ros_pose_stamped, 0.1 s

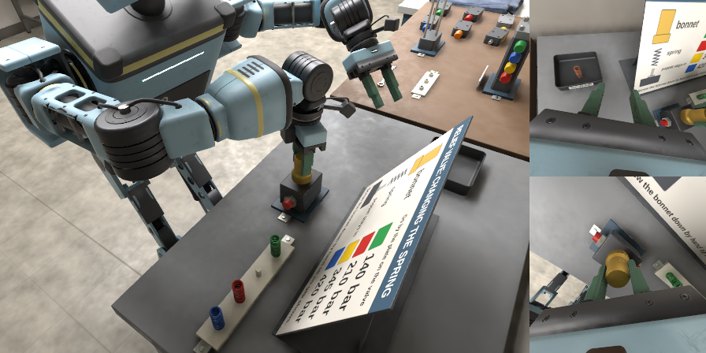R 488 58 114, 0 0 -100, 87 -49 0, 35. L 550 287 189, 72 -24 -65, -31 -95 0, 44. Base. Camera 837 -422 646, -50 52 -69, 74 67 -4
right_pose: {position: {x: 0.4879, y: 0.0584, z: 0.1143}, orientation: {x: -0.864, y: -0.503, z: 0.002, w: 0.001}}
right_gripper: {position: 0.0348}
left_pose: {position: {x: 0.5503, y: 0.2867, z: 0.1887}, orientation: {x: 0.897, y: -0.145, z: 0.413, w: 0.065}}
left_gripper: {position: 0.0439}
base: {forward: 0.0000, left: 0.0000, turn_left: 0.000}

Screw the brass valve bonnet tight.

right_pose: {position: {x: 0.4882, y: 0.0587, z: 0.1145}, orientation: {x: -0.955, y: -0.296, z: 0.007, w: 0.004}}
right_gripper: {position: 0.0248}
left_pose: {position: {x: 0.5509, y: 0.2866, z: 0.1886}, orientation: {x: 0.897, y: -0.146, z: 0.413, w: 0.065}}
